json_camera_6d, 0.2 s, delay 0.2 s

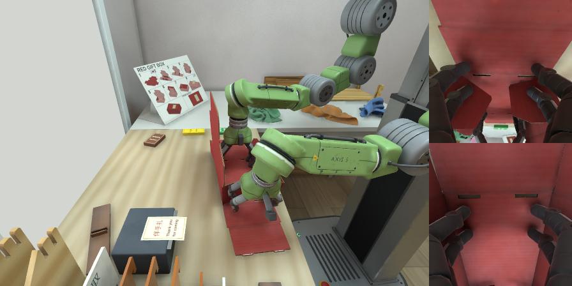R 78 70 781, 1 86 51, 99 -7 10, 79, tips 18 -48 147, 18 48 147, -18 47 146, -18 -49 147. L 104 160 607, -5 57 82, -99 7 -10, 80, tips 19 48 147, 18 -48 147, -18 -48 146, -18 48 147. Base. Camera 1258, -1 -86 -51
{"right": {"position": [0.078, 0.070, 0.781], "rotation": [-0.124, -0.509, 0.852, 0.992, -0.070, 0.103], "gripper": 0.079, "thumb": [0.018, -0.048, 0.147], "index": [0.018, 0.048, 0.147], "middle": [-0.018, 0.047, 0.146], "ring": [-0.018, -0.049, 0.147]}, "left": {"position": [0.104, 0.160, 0.607], "rotation": [0.112, 0.821, -0.560, -0.993, 0.067, -0.101], "gripper": 0.080, "thumb": [0.019, 0.048, 0.147], "index": [0.018, -0.048, 0.147], "middle": [-0.018, -0.048, 0.146], "ring": [-0.018, 0.048, 0.147]}, "base": [0.000, 0.000, 0.000]}

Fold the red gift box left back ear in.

{"right": {"position": [0.080, 0.081, 0.788], "rotation": [-0.119, -0.510, 0.852, 0.993, -0.070, 0.096], "gripper": 0.082, "thumb": [0.018, -0.048, 0.147], "index": [0.018, 0.050, 0.147], "middle": [-0.018, 0.045, 0.147], "ring": [-0.018, -0.054, 0.147]}, "left": {"position": [0.082, 0.139, 0.643], "rotation": [0.112, 0.823, -0.557, -0.993, 0.070, -0.096], "gripper": 0.080, "thumb": [0.019, 0.048, 0.147], "index": [0.018, -0.048, 0.147], "middle": [-0.018, -0.047, 0.147], "ring": [-0.018, 0.046, 0.147]}, "base": [0.000, 0.000, 0.000]}
